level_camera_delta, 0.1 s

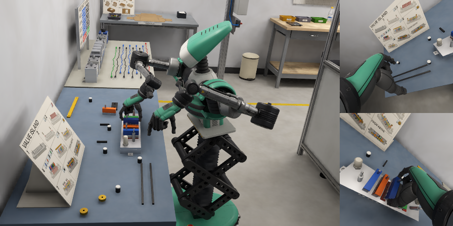R -142 795 1543, 0 100 0, -100 0 -9, 49, tips 15 2 125, 15 88 122, 7 45 63, -10 43 56, -22 41 51. L 12 675 1215, 0 100 0, 96 0 27, 59, tips 15 3 125, 15 -97 125, 6 -44 74, -10 -40 66, -21 -39 59. Base. Camera 897, 3 44 90, 100 -7 0

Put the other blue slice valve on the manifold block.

R501505500500500500485t501519500i501483498r500500500l501499501 L500500500500500500499t500500500i500500501m500500500r500500499l500500500 B500500500
